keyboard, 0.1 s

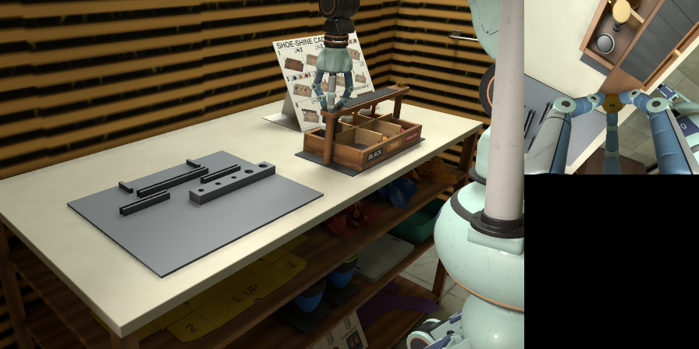R 185 359 1197, 0 100 -1, 75 -1 -66, 22, tips 0 -18 146, 18 9 146, -15 10 146. Base. Camera 527, 1 43 91, 100 -2 0

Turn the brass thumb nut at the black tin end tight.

> x14 thumb 0 -17 10 index 21 11 16 middle -19 11 15
